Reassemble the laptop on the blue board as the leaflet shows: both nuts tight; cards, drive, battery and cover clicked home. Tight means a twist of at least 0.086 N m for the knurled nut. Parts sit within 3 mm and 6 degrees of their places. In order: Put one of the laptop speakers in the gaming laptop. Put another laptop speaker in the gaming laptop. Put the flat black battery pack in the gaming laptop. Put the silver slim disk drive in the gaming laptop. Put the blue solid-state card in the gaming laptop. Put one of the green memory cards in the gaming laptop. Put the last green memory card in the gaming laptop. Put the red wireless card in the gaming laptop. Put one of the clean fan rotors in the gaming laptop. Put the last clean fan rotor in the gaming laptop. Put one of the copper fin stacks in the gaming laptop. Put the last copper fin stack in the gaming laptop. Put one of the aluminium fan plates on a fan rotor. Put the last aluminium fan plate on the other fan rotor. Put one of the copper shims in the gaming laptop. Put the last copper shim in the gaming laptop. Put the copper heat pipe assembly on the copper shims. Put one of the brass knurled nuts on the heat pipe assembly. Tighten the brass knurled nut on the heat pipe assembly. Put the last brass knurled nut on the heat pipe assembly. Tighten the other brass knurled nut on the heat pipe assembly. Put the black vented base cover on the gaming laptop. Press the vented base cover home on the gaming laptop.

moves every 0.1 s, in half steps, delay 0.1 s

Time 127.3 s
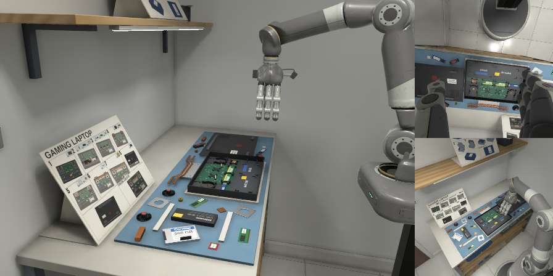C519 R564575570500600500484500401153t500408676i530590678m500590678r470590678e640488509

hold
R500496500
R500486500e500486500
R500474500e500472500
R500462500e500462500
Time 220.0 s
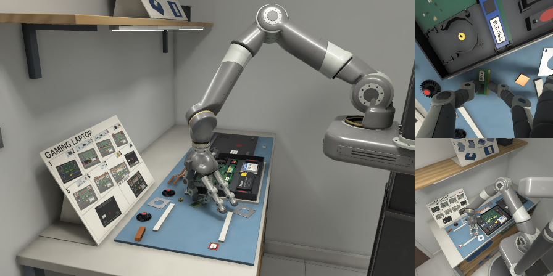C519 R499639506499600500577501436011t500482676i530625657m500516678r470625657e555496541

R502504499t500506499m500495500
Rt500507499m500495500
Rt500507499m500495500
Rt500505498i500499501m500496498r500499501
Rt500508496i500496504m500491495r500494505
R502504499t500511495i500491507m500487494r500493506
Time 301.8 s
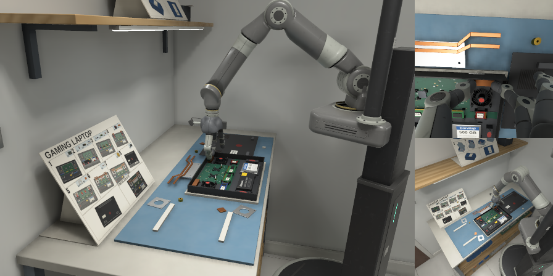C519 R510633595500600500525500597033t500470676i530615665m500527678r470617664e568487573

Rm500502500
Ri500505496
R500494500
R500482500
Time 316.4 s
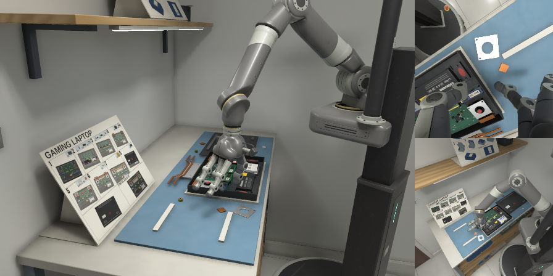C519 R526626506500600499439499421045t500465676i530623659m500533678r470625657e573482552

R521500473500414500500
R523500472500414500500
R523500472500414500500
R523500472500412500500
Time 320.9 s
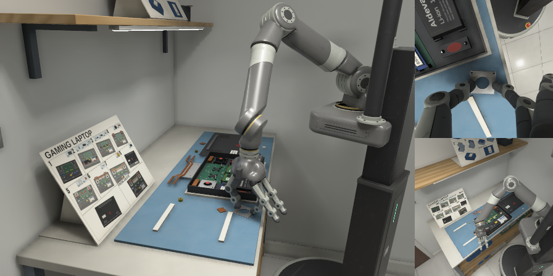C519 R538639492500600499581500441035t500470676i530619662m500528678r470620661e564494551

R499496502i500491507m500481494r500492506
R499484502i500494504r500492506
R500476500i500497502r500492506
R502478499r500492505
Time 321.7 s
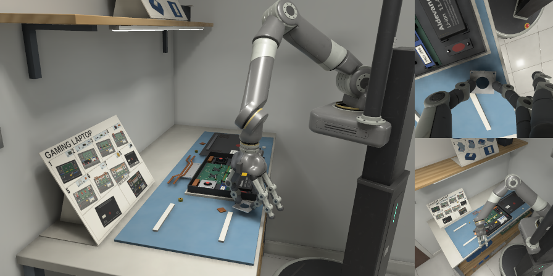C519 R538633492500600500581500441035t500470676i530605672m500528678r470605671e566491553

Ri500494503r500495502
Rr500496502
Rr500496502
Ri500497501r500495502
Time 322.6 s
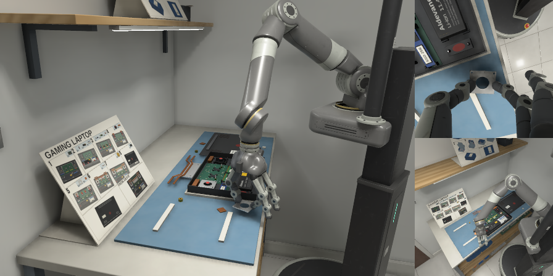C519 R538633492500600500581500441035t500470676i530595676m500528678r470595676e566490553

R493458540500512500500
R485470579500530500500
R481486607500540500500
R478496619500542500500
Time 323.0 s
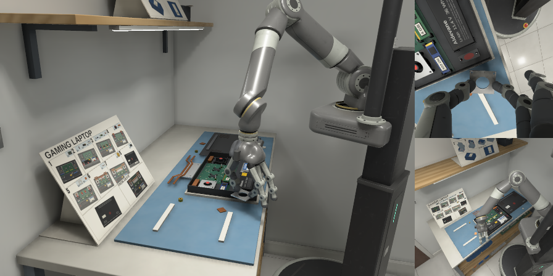C519 R535626505499600500572500430035t500470676i530594676m500528678r470594676e571482563

R478498619500542500500
R478498619499540498500
R477500621500540500500
R477500621500542500500
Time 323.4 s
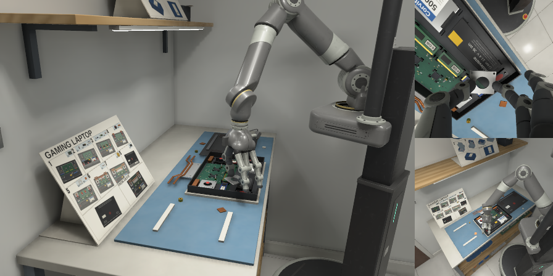C519 R531625531499600499546499411035t500470676i530594676m500528678r470594676e575478577

R478500619500542500500
R478500619502540499500
R477500621502540499500
R476498619500542500500
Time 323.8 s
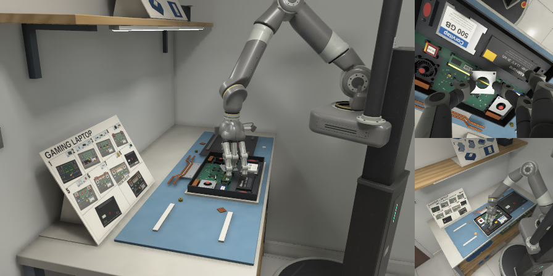C519 R526625558499600500516500401035t500470676i530594676m500528678r470594676e579478589

R479498616501540502500
R480500610501538502500
R482504590500532500500
R488510566500524500500
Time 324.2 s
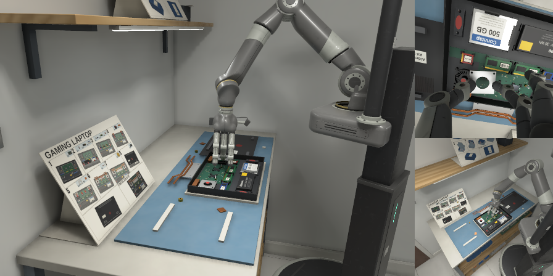C519 R522626585499600499483499401035t500470676i530594676m500528678r470594676e582479600

R493516540502514501500
R497516518502506501500
R499514504
R501512502
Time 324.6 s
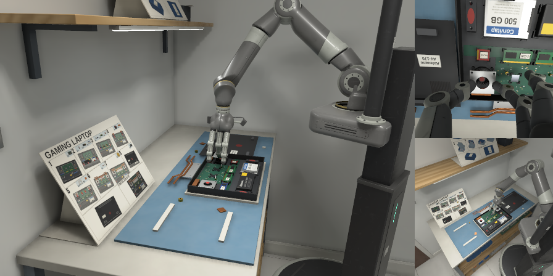C519 R521629591498600500476499403035t500470676i530594676m500528678r470594676e581481601

R500506500
hold
R500500500
hold
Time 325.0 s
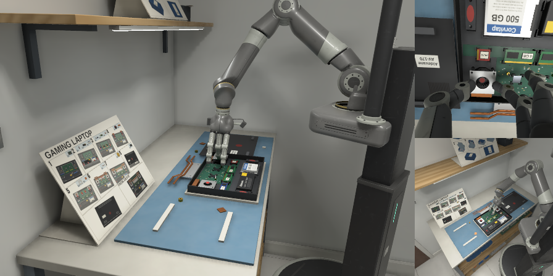C519 R521630591498600500476500403035t500470676i530594676m500528678r470594676e581482601

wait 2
R504500499499500498500
R506502500499500496500
R502506501
R500512500
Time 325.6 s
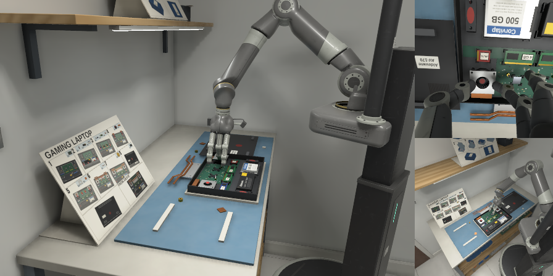C519 R521630591500600500476500403035t500470676i530594676m500528678r470594676e580483602

R500514500
R500512500
R502508499
hold
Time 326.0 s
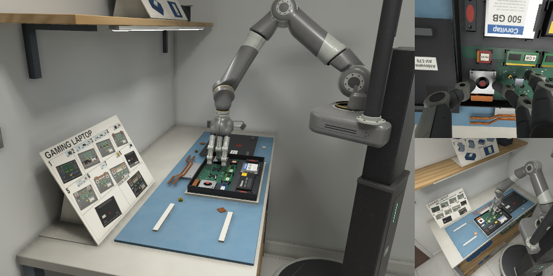C519 R521633591500600500476500403035t500470676i530594676m500528678r470594676e579484602

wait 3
Rt500511497i500503499m500483495r500503498
R500502500t500505498i500514493m500491497r500515492
Rt500498500i500520489m500500499r500517491
Rt500495500i500522487m500504500r500522486
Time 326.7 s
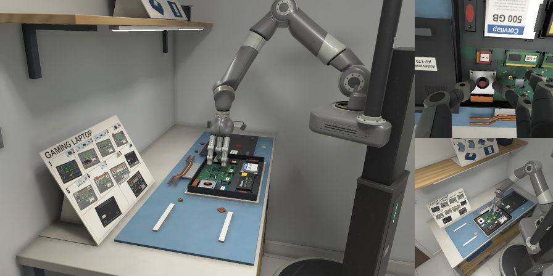C519 R521633591500600500476500403035t500470676i530602673m500528678r470602673e579484602

Ri500518488m500505500r500518487
Rt500495500i500512490r500514489
Rt500495500m500502500
Rt500496501i500503497
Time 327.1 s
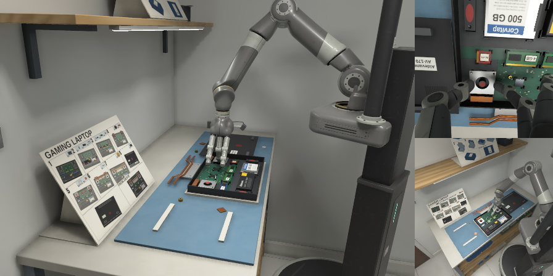C519 R521633591500600500476500403043t500467675i530622660m500532678r470623658e579484602

R500494500i500505496
R500480500
R500476500t500501500
R500480500t500502500i500501499
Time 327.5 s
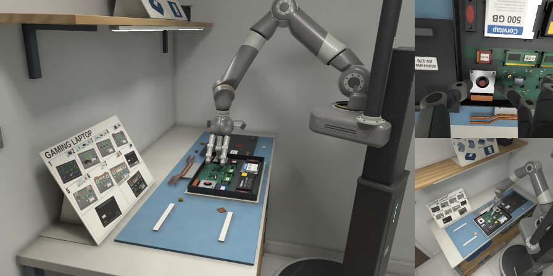C519 R521630591500600500476500403046t500463676i530625657m500532678r470625657e580482602

R501486502
R501492502
R500496500
hold
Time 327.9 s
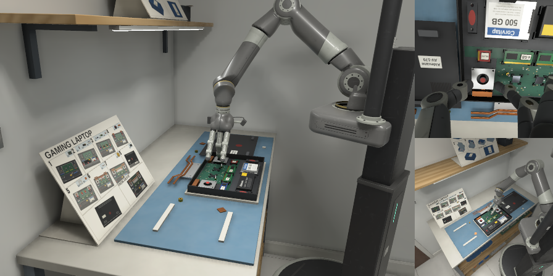C519 R521628591500600500476500403044t500465676i530625657m500532678r470625657e582481602

hold
hold
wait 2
R495492518500502500500t500509500m500492500
R487484541500506500500t500513500m500488500
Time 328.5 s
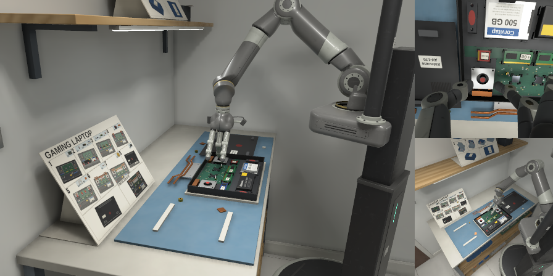C519 R521627592500600500476500403042t500466676i530625657m500531678r470625657e582481602

R477488571500512500500t500513500m500488500
R469496594500514500500t500505500m500496500
R465502608500516500500t500505498i500498502m500494498r500498502
R463500611500518500500t500504500i500499500m500497500r500501500
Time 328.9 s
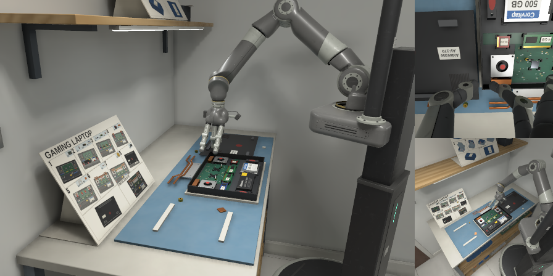C519 R514626615500600500464500407019t500478676i530624657m500520677r470624657e583485611

R463500611500518500500t500504499m500496499r500499501
R463500611500516500500t500506498i500497503m500491497r500497503
R462502613500516500500t500502500i500503497m500498500r500500499
R463502611502516501500t500502500i500504496m500498500r500501499
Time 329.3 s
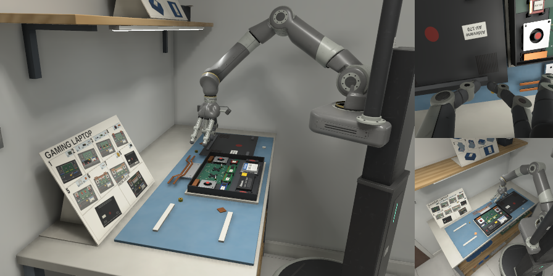C519 R507626636501600499454499411009t500482675i530621661m500514676r470622660e582495620

R467502601502516501500t500505499i500500499m500494499r500499501
R471504587502514499500t500500501i500502498m500500501r500501499
R478516562502510499500t500504499i500497502m500494498r500496503
R487526535501506502500t500497501i500503498m500505502r500501498
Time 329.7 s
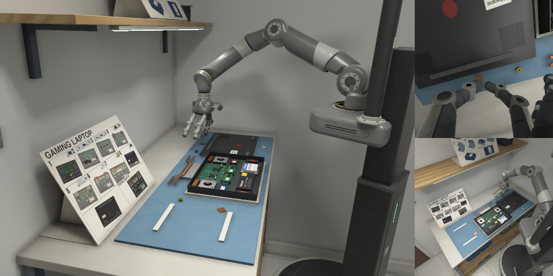C519 R501628656501600499445500417005t500484675i530622658m500512676r470621661e579507625

R494526516r500505496
R498518507502500501500r500509492
R500512500
R499508498r500504496
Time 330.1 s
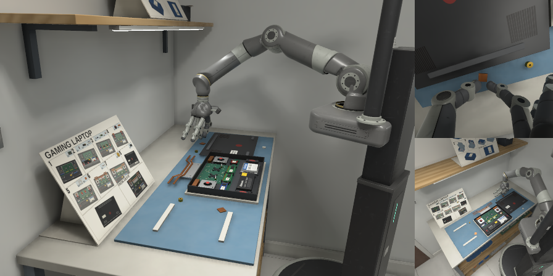C519 R500632658500600500444500417011t500482675i530625657m500516678r470623658e578511626

R500504500
Rr500502498
hold
Rr500504496
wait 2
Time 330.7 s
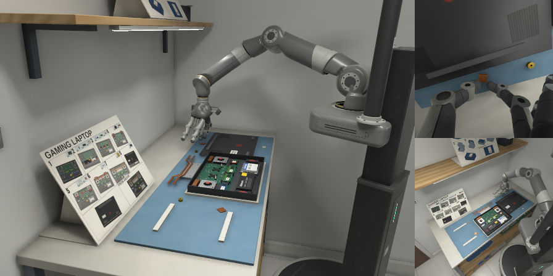C519 R500633658500600500444500417011t500482675i530625657m500516678r470622659e578511626

R502504499r500502498
R502506499
R502508499r500503497
R502508499
R502514499
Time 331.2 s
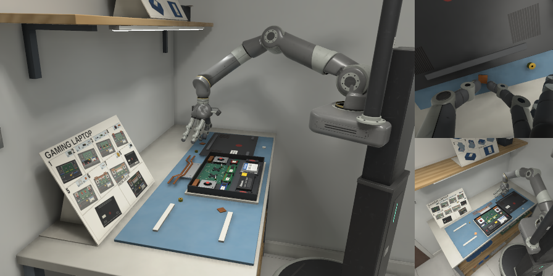C519 R500634658500600500444500417011t500482675i530625657m500516678r470621660e577512627

R500518500r500503497
R500518500
R500516500
R500510500r500503497
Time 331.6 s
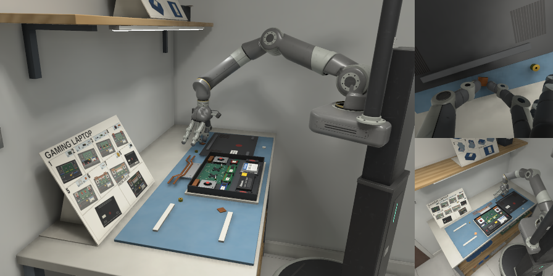C519 R500638658500600500444500417011t500482675i530625657m500516678r470620661e577514627

hold
Rr500503497
Rr500503497
Rt500503500m500496500r500506495
Rt500504500
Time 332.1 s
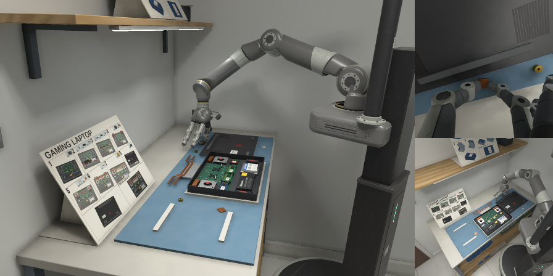C519 R500639658500600500444500417011t500482675i530625657m500516678r470618663e576515627

Rm500495500
Rt500504500m500495500
Rt500504500m500495500
Rt500504500m500495500
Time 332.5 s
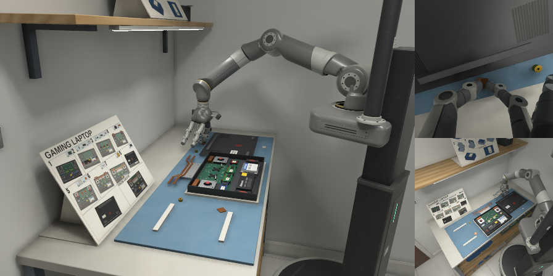C519 R500638658500600500444500417002t500486675i530625657m500511678r470624657e577514627

Rt500501501m500499500
Rt500515493i500498502m500476488r500498501
Rt500529483i500495505m500455469r500495504
Rt500540471i500491508m500442449r500492507
R502500499i500491507r500492506
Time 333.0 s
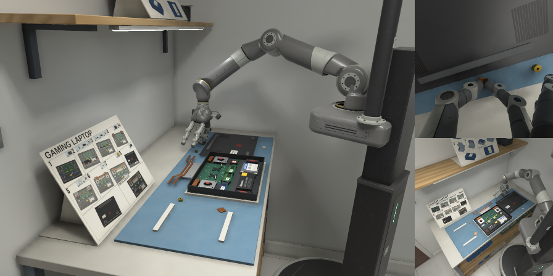C519 R500638658500600500444500417001t500487676i530620661m500511679r470620661e577514627

R502490499i500492506r500492506
R500478500i500492506r500492506
R500476500t500540472i500492505r500492505
R500482500i500492505r500492505
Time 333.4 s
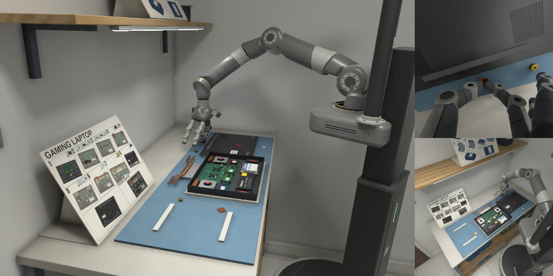C519 R500635658500600500444500417001t500487676i530611668m500511679r470611668e577512627

R500488500i500494504r500492505
R500492500i500493504r500492505
R500496500
Ri500497501r500496502
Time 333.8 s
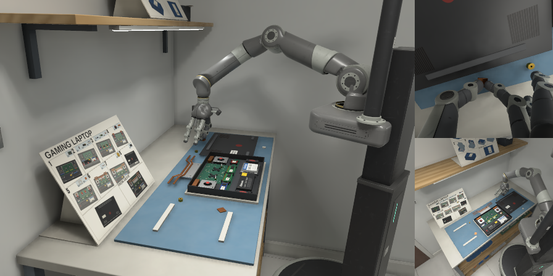C519 R500633658500600500444500417001t500487676i530602673m500511679r470601674e578511626

Ri500497501
Ri500497501r500499500
Ri500495502r500498501
hold
Ri500496502r500497501
hold
R502496499
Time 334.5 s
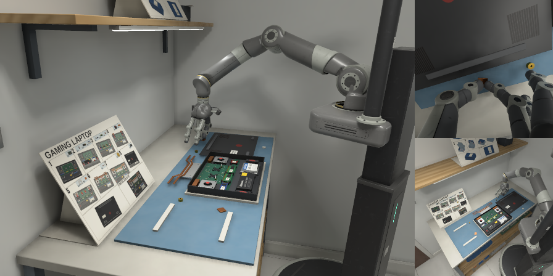C519 R500633658500600500444500417001t500487676i530595676m500511679r470596676e578511626

R504476491r500498500
R505456476500506500500e514462492
R511460438500524500500
R517478401500542500500
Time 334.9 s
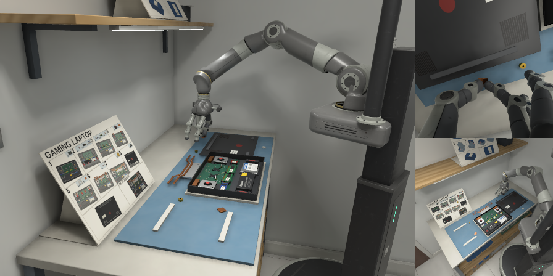C519 R502626651500600500437500422001t500487676i530594677m500511679r470594676e580503624

R522492381500550500500
R525498376499550498500
R525500376499550498500
R523500379500550500500
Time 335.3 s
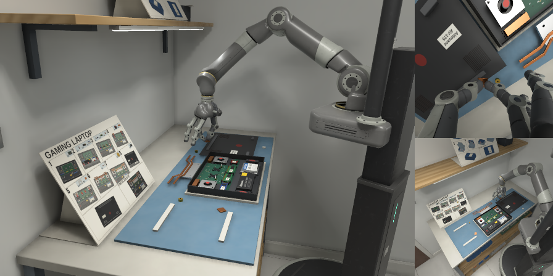C519 R506625624500600500413500451001t500487676i530594677m500511679r470594676e578490610

R523500377500550500500
R525500376498550499500
R525500376498550499500
R523500379500550500500
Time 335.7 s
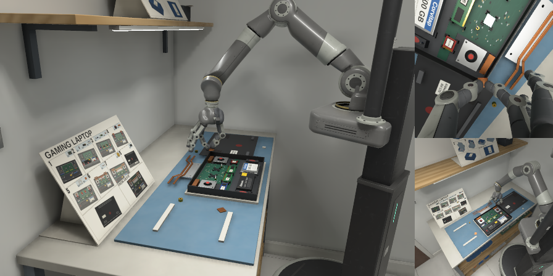C519 R511625597500600500401500488001t500487676i530594677m500511679r470594676e577482593

R522498381500548500500
R522500390499542498500
R518510418499534498500
R510520449500522500500
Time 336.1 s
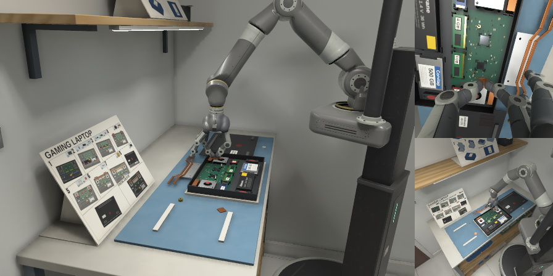C519 R515626573500600501402500520001t500487676i530594677m500511679r470594676e575479577

R505524474498512501500
R501520489
R501514498
R500510500
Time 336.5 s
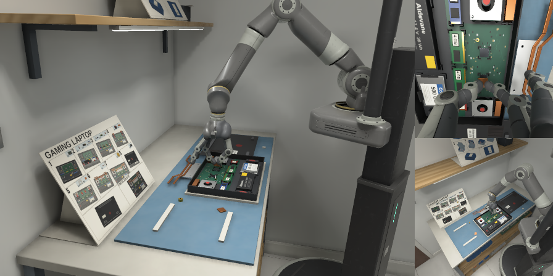C519 R516631570500600500403500525001t500487676i530594677m500511679r470594676e573481575

hold
hold
hold
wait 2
R499500498
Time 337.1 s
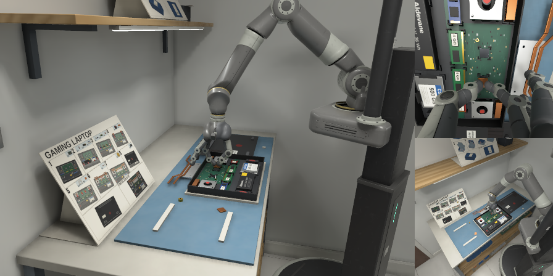C519 R516631570500600500403500525001t500487676i530594677m500511679r470594676e573482575

R497504497
R497512497
R500518500
R500514500
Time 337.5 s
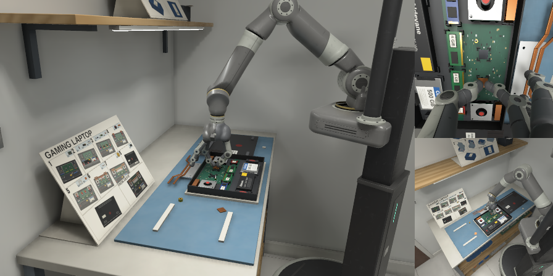C519 R515634569500600500403500525001t500487676i530594677m500511679r470594676e571483575

R500504500
hold
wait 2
Rt500537476i500503498m500446456r500503499
Rt500521488i500515492m500465478r500512494
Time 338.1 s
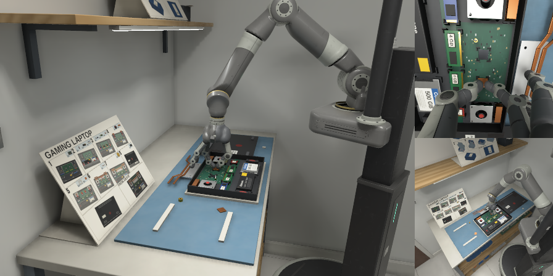C519 R515634569500600500403500525001t500487676i530595676m500511679r470594676e571484575

Rt500502497i500524486m500494495r500522488
Rt500494500i500522486m500506499r500521487
Rt500494500i500516489m500507499r500516489
Rt500494501i500510492m500508501r500512491
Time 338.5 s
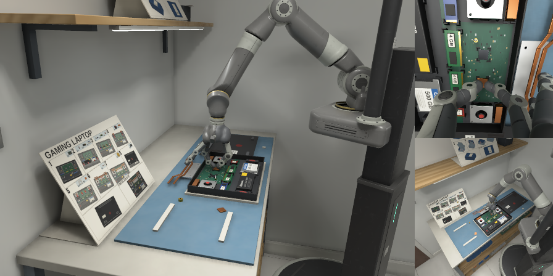C519 R515634569500600500403500525006t500484675i530618662m500514677r470616663e571484575

Rm500504501
Rt500498501m500501501r500505496
R500494500m500499500
R500482500t500501500
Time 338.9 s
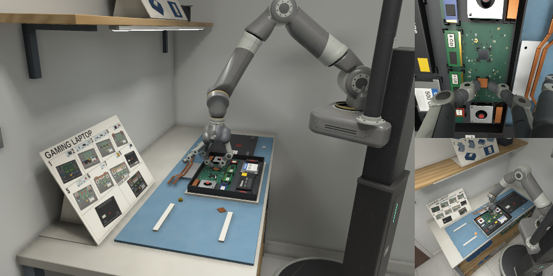C519 R515634569500600500403500525014t500480676i530624658m500517678r470624658e571483575

R500476500t500501500
R500478500r500502498
R500486500
R500492500
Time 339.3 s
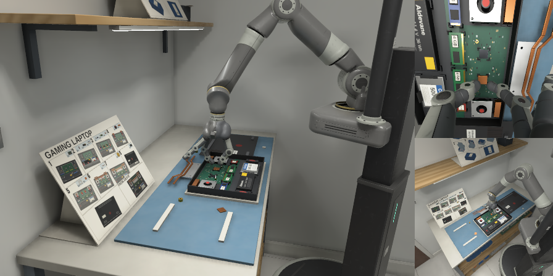C519 R515630569500600500403500525013t500481676i530624658m500517678r470623659e573481575

R501494502
Rr500503497
hold
hold
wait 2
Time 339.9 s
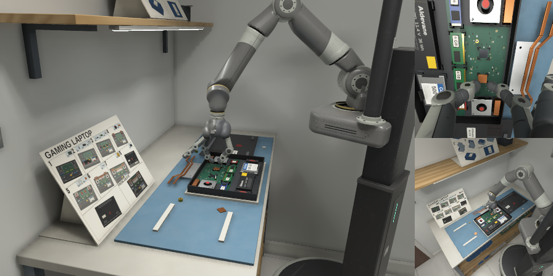C519 R515629569500600500403500525013t500481676i530624658m500517678r470622659e574480575

R501488481500496500500
R502480456500488500500
R504484422500480500500
R505494394500474500500
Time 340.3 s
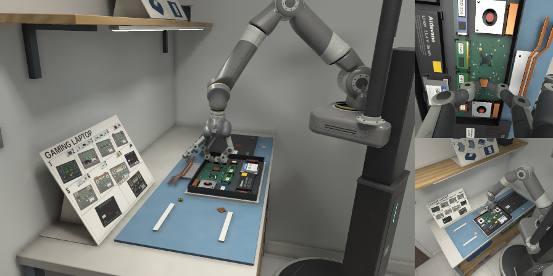C519 R515626560500600500401500517013t500481676i530624658m500517678r470622659e575479571

R506500382500470500500
R506500377500468500500
R506498377500468500500
R508500377500468500500
